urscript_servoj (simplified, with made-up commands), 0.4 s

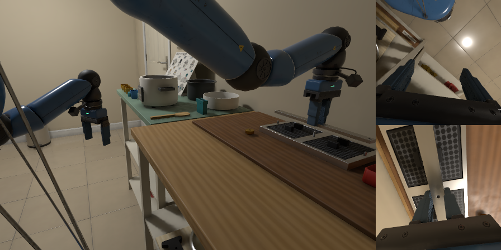R joints 22 51 56 0 -107 -84, 657 -445 947, 0 0 -100, -88 47 0, 26. L joints 5 -12 125 0 -113 0, 346 240 819, 0 0 -100, -9 100 0, 94. Torso joints 650. Base. Camera -90 -515 1150, 76 56 -32, 60 -80 1
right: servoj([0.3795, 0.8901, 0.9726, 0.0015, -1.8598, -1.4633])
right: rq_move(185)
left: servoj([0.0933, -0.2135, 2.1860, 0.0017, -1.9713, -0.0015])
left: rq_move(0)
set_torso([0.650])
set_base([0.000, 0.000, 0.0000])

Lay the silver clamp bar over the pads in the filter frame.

right: servoj([0.3751, 0.9066, 0.8939, 0.0014, -1.7973, -1.4585])
right: rq_move(211)
left: servoj([0.0945, -0.2143, 2.1866, 0.0023, -1.9712, -0.0025])
set_base([0.000, 0.000, -0.0002])
